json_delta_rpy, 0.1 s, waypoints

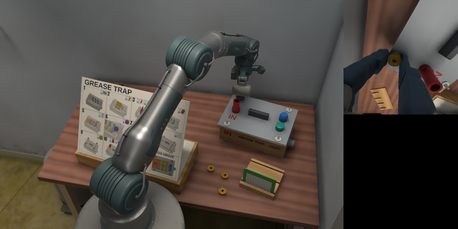R 471 -522 139, 0 0 -100, -92 39 0, 27. Base. Camera -573 -78 1197, 69 -10 -72, -20 -98 -6

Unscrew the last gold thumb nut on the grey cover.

{"arm": {"position": {"x": -0.6, "y": -9.6, "z": 0.4}, "rotation": {"roll": -0.4, "pitch": 0.2, "yaw": 38.3}, "grip": 0.26}, "base": {"forward": 0.8, "left": -0.4, "turn_left": 0.0}}
